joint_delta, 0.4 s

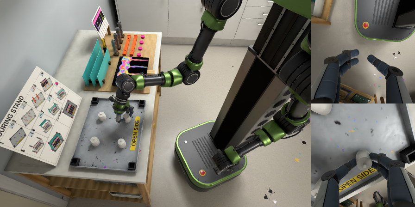R joints -1 10 99 18 -79 149, 560 -182 842, -7 -4 -100, -83 -55 8, 27, tips 0 -22 145, 12 22 146, -12 22 146. L joints 1 -31 94 -1 -100 -1, 147 223 602, 4 0 -100, -100 0 -4, 20, tips 0 19 145, 12 -18 146, -12 -18 146. Torso joints 617. Base. Camera 597 399 1748, -20 -54 -82, -93 37 -2

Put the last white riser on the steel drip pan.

R500500497500503499504t500498500i500503500m500503500 L500500500500500500501t500500501i500500501m500500501 B500500500
